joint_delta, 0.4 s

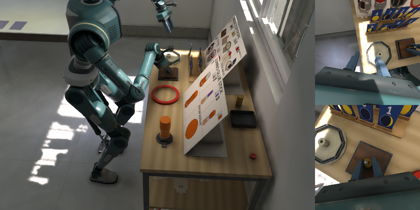R joints 41 15 -70 110 -156 83 40, 411 58 36, 43 32 -85, 60 -80 0, 25. L joints 76 86 -80 129 -104 62 23, 411 315 159, 43 -17 -89, -38 -93 -1, 46. Torso joints 389. Base. Camera 413 -1415 1087, -3 74 -67, 100 6 2

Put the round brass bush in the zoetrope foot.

R500500500500501501500494 L492491494505481494518500 B500500500
